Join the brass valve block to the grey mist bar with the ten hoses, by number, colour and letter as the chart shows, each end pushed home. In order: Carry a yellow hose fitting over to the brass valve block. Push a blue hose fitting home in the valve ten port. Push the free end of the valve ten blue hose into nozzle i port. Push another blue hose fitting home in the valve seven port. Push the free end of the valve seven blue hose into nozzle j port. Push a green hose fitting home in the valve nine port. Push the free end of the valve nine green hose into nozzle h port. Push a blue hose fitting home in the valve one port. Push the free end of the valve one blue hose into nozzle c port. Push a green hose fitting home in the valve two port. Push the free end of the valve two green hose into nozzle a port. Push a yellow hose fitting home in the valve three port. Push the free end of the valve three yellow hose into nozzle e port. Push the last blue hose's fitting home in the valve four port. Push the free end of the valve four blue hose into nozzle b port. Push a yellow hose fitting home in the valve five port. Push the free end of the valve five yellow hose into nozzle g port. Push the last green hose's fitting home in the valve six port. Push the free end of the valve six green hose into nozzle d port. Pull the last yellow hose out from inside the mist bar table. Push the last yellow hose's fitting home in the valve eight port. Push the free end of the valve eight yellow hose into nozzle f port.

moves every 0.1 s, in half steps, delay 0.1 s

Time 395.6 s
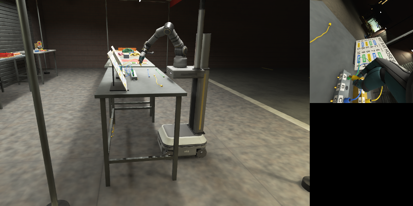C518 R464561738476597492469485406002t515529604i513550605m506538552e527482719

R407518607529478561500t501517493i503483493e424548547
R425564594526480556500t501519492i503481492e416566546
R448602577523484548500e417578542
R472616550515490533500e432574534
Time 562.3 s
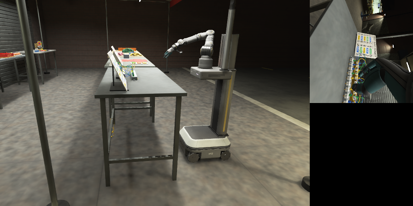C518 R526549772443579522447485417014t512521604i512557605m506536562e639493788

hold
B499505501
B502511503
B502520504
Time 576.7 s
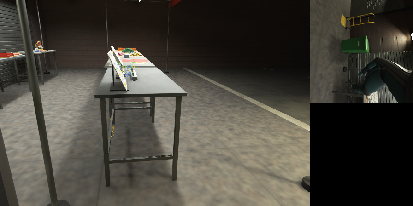C518 R213549443451579537426485434014t512521604i512557605m506536562e327493428

B536501467
B544500459
B551500452
B558500446
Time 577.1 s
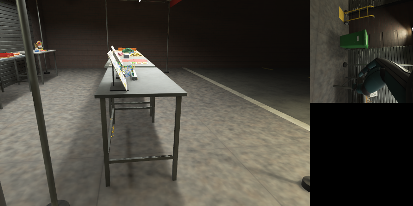C518 R205549452454579541421485441014t512521604i512557605m506536562e317493428

B564500440
B569500436
B572499432
B574499430
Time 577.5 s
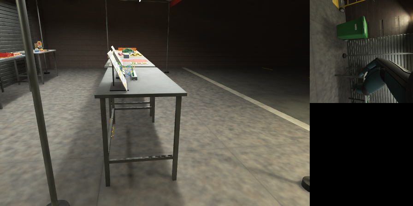C518 R193549472461579548412485454014t512521604i512557605m506536562e300493430

B575499429
B576499430
B574499431
B571499433
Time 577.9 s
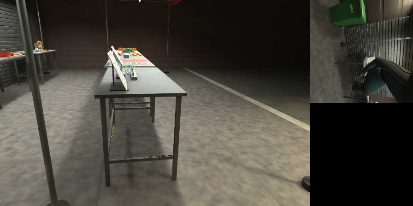C518 R183549498471579554405485472014t512521604i512557605m506536562e280493436

B567499437
B562499442
B556500448
B548500454
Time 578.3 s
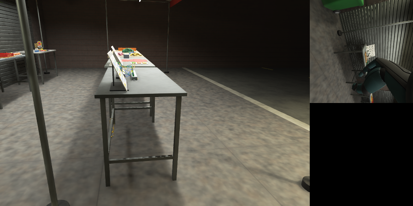C518 R179549524482579558402485490014t512521604i512557605m506536562e263493445

B540501462
B532501470
B523501479
B513500488
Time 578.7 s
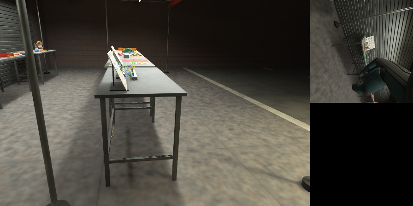C518 R179549539488579560401485501014t512521604i512557605m506536562e253493452

B505500495
B504501496
B508503492
B514505487
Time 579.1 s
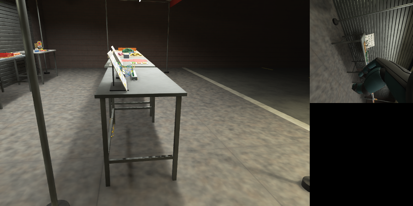C518 R179549543490579560401485503014t512521604i512557605m506536562e251493453

B519506482
B524507477
B529509471
B535511466
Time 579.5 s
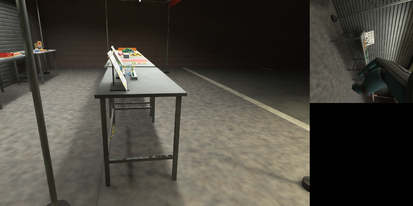C518 R178549548493579561401485508014t512521604i512557605m506536562e246493455

B539512462
B544513458
B548514454
B553515450
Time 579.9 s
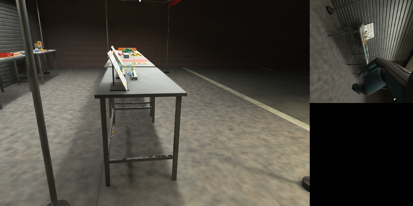C518 R177549558498579561403485516014t512521604i512557605m506536562e235493460

B556515446
B560516443
B563517439
B566518436
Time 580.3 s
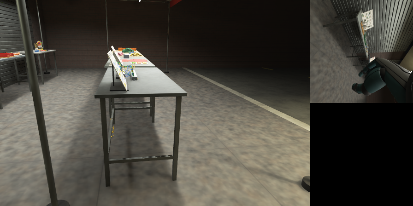C518 R178549576508579561407485532014t512521604i512557605m506536562e221493470

B569519434
B571519432
B573519430
B575520428
